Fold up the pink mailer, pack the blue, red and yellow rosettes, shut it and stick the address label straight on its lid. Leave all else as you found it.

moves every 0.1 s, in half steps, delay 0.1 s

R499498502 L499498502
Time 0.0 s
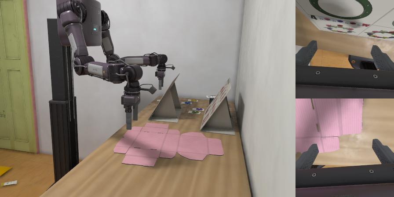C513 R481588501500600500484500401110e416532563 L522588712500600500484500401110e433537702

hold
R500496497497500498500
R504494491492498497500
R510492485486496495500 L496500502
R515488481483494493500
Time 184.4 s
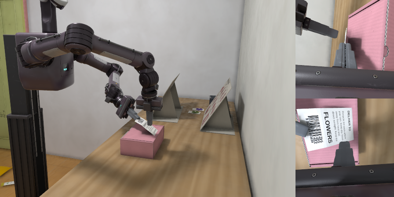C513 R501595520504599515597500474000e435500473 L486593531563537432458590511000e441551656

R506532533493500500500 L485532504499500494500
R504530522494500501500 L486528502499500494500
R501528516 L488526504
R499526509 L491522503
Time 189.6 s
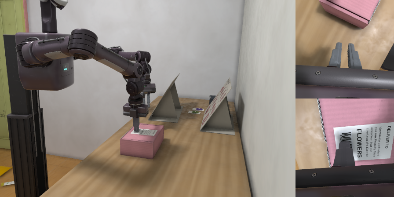C513 R484607532503599510597500474000e437505475 L496591581508591459401505490012e443525667

hold
hold
R497498500
R496490499
hold
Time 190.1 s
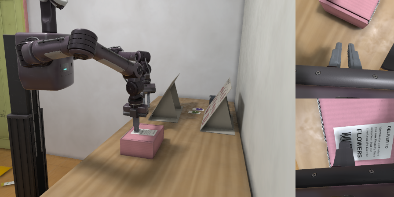C513 R484607532503599510597500474000e437505475 L496591581508591459401505490012e443525667

R497494500
hold
hold
hold
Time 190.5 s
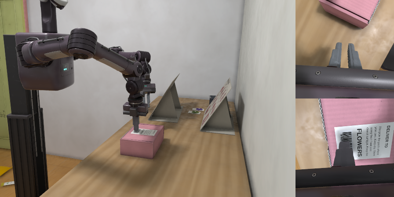C513 R484606532503599510597500475000e437504475 L496591581508591459401505490012e443525667

hold
R498498499 L498500499
R500498500 L500502500
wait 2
L497498500
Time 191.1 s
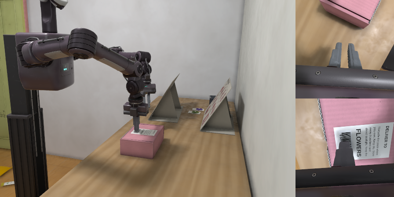C513 R484606532503599510597500474000e437504475 L496592581508591459401505490012e443525667

hold
R496488492500500500540 L497498500500500500528
R494464474501504498500
R491448450505508496500
R484454428510514492500
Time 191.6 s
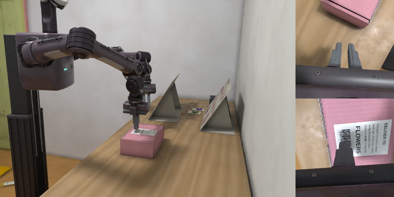C513 R484602530503599511596500473000e435503472 L496592581508591458401505490012e443525667

R477470414514520490500e425496419
R475480402516522491500
R475486400514520490500
R474488397514520490500
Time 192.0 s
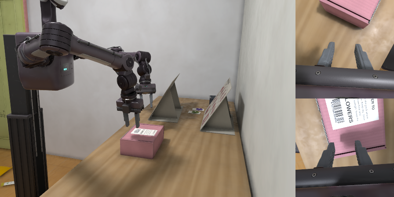C513 R480595512511597519592497461040e418501454 L496591581508591459401505490040e443525667

R474488397513522492500
R473486398513522492500
R476488415512518494500
R486494456506510495500
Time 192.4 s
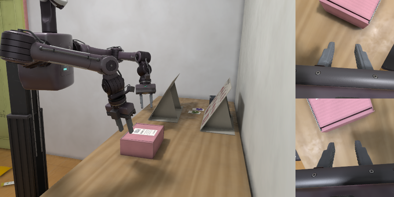C513 R475592489522594527584496446040e393508440 L496592581508591459401505490040e443525667

R497498491
hold
R500498503499500502500
hold
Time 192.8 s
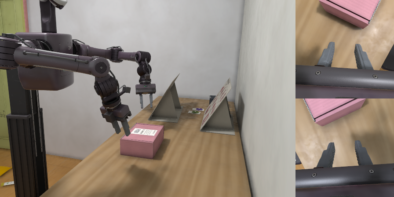C513 R474592483525593528581495442040e387511439 L496592581508591459401505490040e443525667

hold
hold
hold
R499498504 L498498503
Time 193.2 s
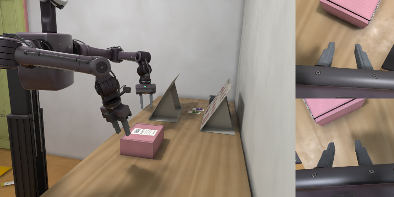C513 R473592483525593528581496442040e387511439 L496592581508591459401505490040e443525667

R499496504
L498498503
hold
hold
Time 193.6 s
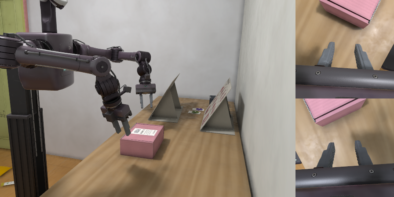C513 R474591483525593528581496442040e388511439 L496591581508591459401505490040e443525667

hold
hold
hold
hold
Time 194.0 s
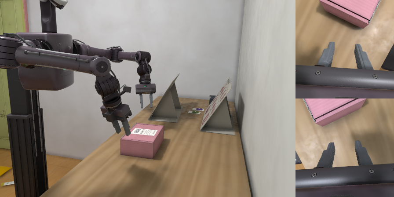C513 R474591483525593528581496442040e387511439 L496591581508591459401505490040e443525667

hold
hold
hold
hold
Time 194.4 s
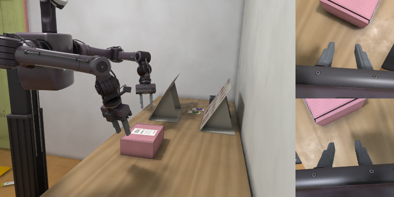C513 R474591483525593528581496442040e387511439 L496591581508591459401505490040e443525667

done
